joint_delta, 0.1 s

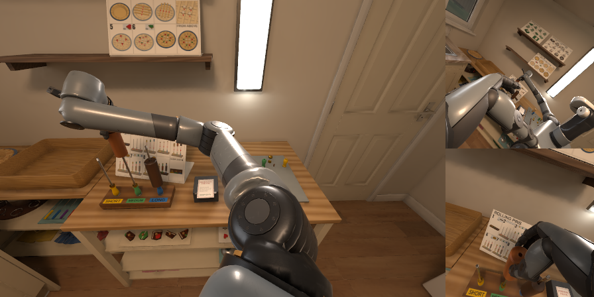R joints 64 62 -43 91 43 -100 107, 700 -351 383, 32 11 -94, 34 -94 0, 38, tips 17 18 124, 26 71 125, 6 73 125, -14 43 57. L joints 16 59 68 114 -39 102 -105, 169 295 632, -27 -93 -24, -96 28 -1, 96, tips 17 13 122, 29 -106 123, 6 -107 125, -18 -107 121. Torso joints 669. Base. Head -62 34. Camera 92 -78 663, 39 -73 -56, -88 -47 0

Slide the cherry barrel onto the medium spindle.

R469499497513486519516485t501517497i500493499m500491498r500500500 Lt500500500 B500500500 E501500
